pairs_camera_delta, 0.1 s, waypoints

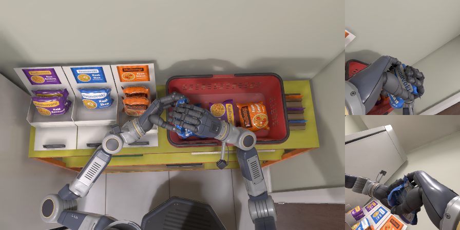R 8 15 976, -92 -28 26, -22 -15 -96, 75, tips 18 -5 124, 21 85 126, 4 86 125, -12 81 122, -28 82 109. L 31 -4 966, 97 12 -20, -16 97 -18, 82, tips 15 7 124, 21 -88 125, 4 -91 125, -13 -89 121, -28 -89 108. Base. Camera 2061, 0 -26 -96

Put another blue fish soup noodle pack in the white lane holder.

R: position x=+0 y=-1 z=+0 rotation rx=+0.2 ry=+0.0 rz=+0.0 grip=-3 thumb thumb_x=-3 thumb_y=+3 thumb_z=+1 index index_x=+0 index_y=+0 index_z=+0 middle middle_x=+0 middle_y=+0 middle_z=+0 ring ring_x=+0 ring_y=-1 ring_z=+0 little little_x=+0 little_y=+0 little_z=+0 | L: position x=+0 y=-2 z=+1 rotation rx=-0.2 ry=-0.1 rz=+0.0 grip=-13 thumb thumb_x=+0 thumb_y=-2 thumb_z=+1 index index_x=+0 index_y=+1 index_z=+0 middle middle_x=+0 middle_y=+0 middle_z=+1 ring ring_x=+0 ring_y=+4 ring_z=+0 little little_x=+1 little_y=+2 little_z=+1 | base forward=+0 left=-1 turn_left=+0.0
